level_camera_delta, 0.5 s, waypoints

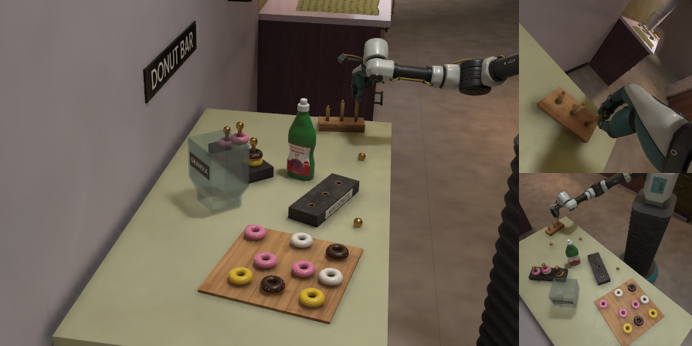R 344 820 2228, -1 100 4, -11 -4 99, 4, tips 15 36 124, 23 56 126, 7 54 126, -10 40 61, -21 39 56. Base. Camera 935, 1 45 89, 100 -1 0

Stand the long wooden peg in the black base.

R502464447500484500496t500506498i499497499m499497498r500501497l500502497 B500500500
